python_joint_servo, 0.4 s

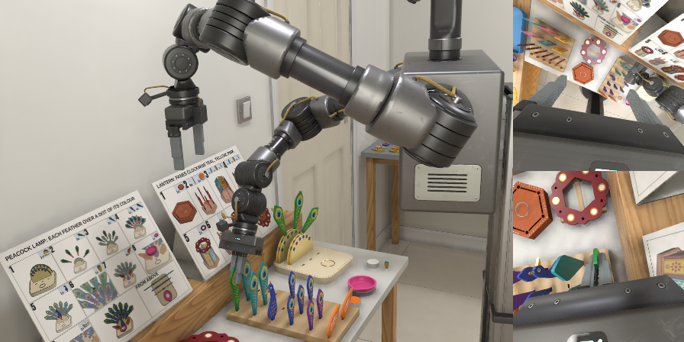R joints 74 18 -112 79 -34 -2 73, 560 -48 859, 12 45 -88, 97 -25 0, 4. L joints 120 7 -111 73 -84 34 152, 584 113 1245, 0 0 -100, 0 -100 0, 110. Torso joints 855. Base. Camera 100 1225 1571, 27 -92 -29, -96 -27 -6
right.servo_j([1.291, 0.318, -1.951, 1.376, -0.590, -0.038, 1.268])
right.gripper.move(0.004)
left.servo_j([2.101, 0.123, -1.938, 1.273, -1.459, 0.587, 2.655])
left.gripper.move(0.110)
torso.move(0.855)
base.move(0.000, 0.000, 0.000)

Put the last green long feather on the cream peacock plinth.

right.servo_j([1.389, 0.339, -1.925, 1.519, -0.744, -0.085, 1.395])
right.gripper.move(0.000)
left.servo_j([2.101, 0.125, -1.938, 1.274, -1.458, 0.586, 2.655])
